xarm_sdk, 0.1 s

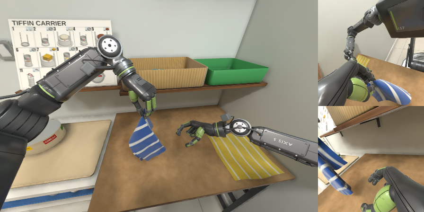R 407 -172 916, -19 78 -60, 97 25 1, 55, tips 15 12 124, 24 82 125, 6 82 125, -10 40 66, -21 39 60. L 412 -5 1077, 0 0 -100, 55 84 0, 0, tips 17 -44 122, 23 -57 125, 6 -53 124, -10 -43 56, -22 -42 51. Base. Head -9 34. Camera 109 -15 1316, 81 -12 -57, -15 -99 0
right.set_servo_cartesian([406.9, -172.4, 915.8, 179.2, -53.4, 105.0])
right.set_gripper_position(487)
right.move_thumb(14.5, 11.8, 124.0)
right.move_index(23.8, 81.9, 125.4)
right.move_middle(6.4, 81.6, 125.4)
right.move_ring(-9.9, 40.3, 66.4)
right.move_little(-20.8, 39.5, 59.6)
left.set_servo_cartesian([411.8, -4.5, 1077.0, 179.9, -0.3, 146.7])
left.set_gripper_position(0)
left.move_thumb(16.7, -44.0, 121.8)
left.move_index(23.2, -57.1, 125.1)
left.move_middle(5.9, -53.3, 124.2)
left.move_ring(-9.7, -42.6, 56.2)
left.move_little(-22.0, -41.8, 50.8)
base.move(0.0, 0.0, 0.0)
head.move(-8.6, 34.5)

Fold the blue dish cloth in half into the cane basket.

right.set_servo_cartesian([403.5, -167.7, 914.7, 179.9, -53.8, 105.6])
right.set_gripper_position(504)
right.move_thumb(14.7, 11.5, 124.0)
right.move_index(23.8, 82.1, 125.4)
right.move_middle(6.4, 82.9, 125.4)
right.move_ring(-9.9, 40.4, 66.6)
right.move_little(-20.6, 39.4, 59.1)
left.set_servo_cartesian([410.9, -2.9, 1077.0, 179.9, -0.4, 141.8])
left.set_gripper_position(2)
left.move_thumb(16.8, -54.0, 117.5)
left.move_index(22.2, -49.7, 122.5)
left.move_middle(5.8, -47.7, 121.1)
left.move_ring(-9.8, -42.7, 56.1)
left.move_little(-21.6, -41.7, 51.3)
